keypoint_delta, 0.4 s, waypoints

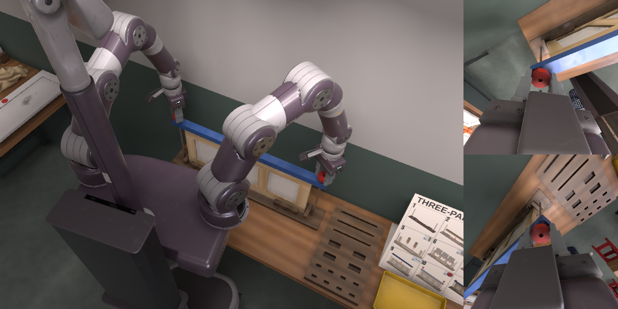R 284 1004 705, 1 100 0, 43 0 -90, 36. L -221 1002 990, 0 100 -1, 43 0 -90, 36. Base. Camera 1276, -1 78 62, 100 2 0

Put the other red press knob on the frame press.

R498500500526500470476500532 L500501501475499503527500494 B500500500
